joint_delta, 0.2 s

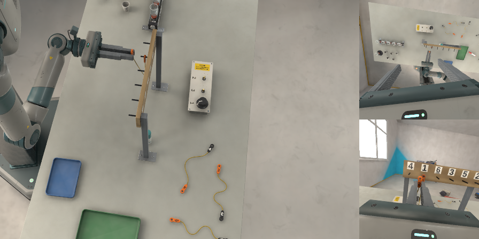R joints -2 9 -61 120 -83 -78 -112, 475 -57 312, 96 -26 0, -26 -96 0, 11. L joints 139 16 -105 84 -44 97 -116, 520 45 764, 0 0 -100, 0 -100 0, 128. Torso joints 930. Base. Camera 464 -933 1652, 10 41 -91, 99 -14 5

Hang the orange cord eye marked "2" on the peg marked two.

R469584519567513503522489 B500500500
